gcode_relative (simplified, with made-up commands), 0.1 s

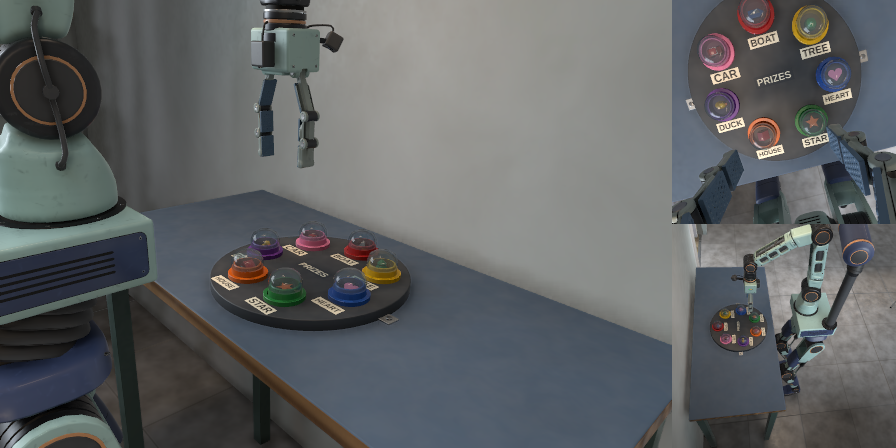R 361 -21 244, 0 -1 -100, -2 -100 1, 90. Base. Camera -154 -673 412, 66 68 -33, 73 -69 4

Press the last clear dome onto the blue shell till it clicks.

G91 G1 X-0.4 Y-0.2 Z1.0
